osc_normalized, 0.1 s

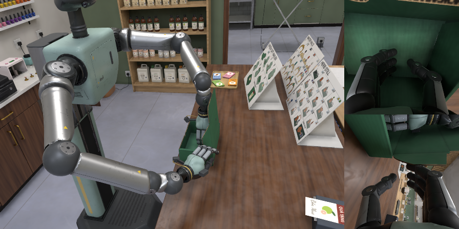R 614 -186 114, 46 87 -18, 0 20 98, 22, tips 0 -20 145, 23 19 147, 0 19 147, -23 19 147. L 560 34 21, 0 0 -100, 4 100 0, 22, tips 0 21 145, 23 -19 147, 0 -19 147, -23 -18 146. Base. Camera 707 -989 819, -24 82 -53, 97 23 -8

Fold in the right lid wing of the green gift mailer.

[-0.068, 0.044, -0.008, 0.000, 0.000, 0.000, 0.65, 0.000, 0.000, 0.000, 0.000, 0.000, 0.000, 0.000, 0.000, 0.000, 0.000, 0.000, 0.000, 0.000, 0.000, 0.000, 0.000, 0.000, 0.000, 0.65, 0.000, 0.000, 0.000, 0.000, 0.000, 0.000, 0.000, 0.000, 0.000, 0.000, 0.000, 0.000, 0.000, 0.000, 0.000]
